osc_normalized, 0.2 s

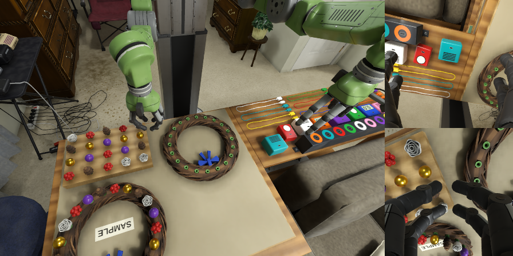R 459 -264 155, 0 0 -100, 32 95 0, 12, tips 18 -16 146, 18 12 145, -18 12 146, -18 -12 146. L 645 227 256, 0 0 -100, 19 -98 0, 126, tips 18 74 147, 18 -74 147, -18 -74 147, -18 74 147. Base. Camera 833 -258 627, -54 22 -81, 30 95 6

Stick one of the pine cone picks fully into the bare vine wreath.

[0.043, -0.079, -0.042, -0.011, -0.005, -0.053, 0.76, 0.000, 0.000, 0.000, 0.000, 0.000, 0.000, 0.000, 0.000, 0.000, 0.000, 0.000, 0.000, 0.000, 0.000, 0.000, 0.000, 0.000, 0.000, -1.00, 0.000, 0.000, 0.000, 0.000, 0.000, 0.000, 0.000, 0.000, 0.000, 0.000, 0.000, 0.000, 0.000, 0.000, 0.000]
